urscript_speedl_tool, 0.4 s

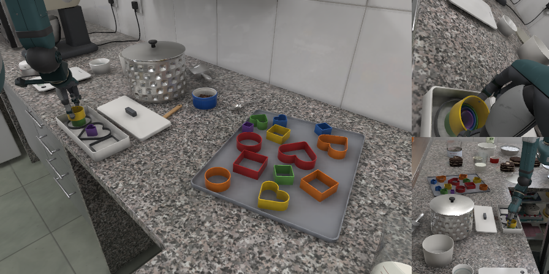R -434 443 835, 2 100 0, -10 0 100, 32, tips 15 14 124, 15 77 125, 6 44 69. Base. Camera 498, -2 56 83, 100 3 0

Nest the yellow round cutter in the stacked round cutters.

speedl(in_tool([-0.001, 0.000, 0.052, 0.00, 0.00, -0.01]), a=5)
rq_move(211)
set_thumb([0.000, 0.000, 0.000])
set_index([0.000, 0.000, 0.000])
set_middle([0.000, 0.000, 0.000])
set_base([0.000, 0.000, 0.000])
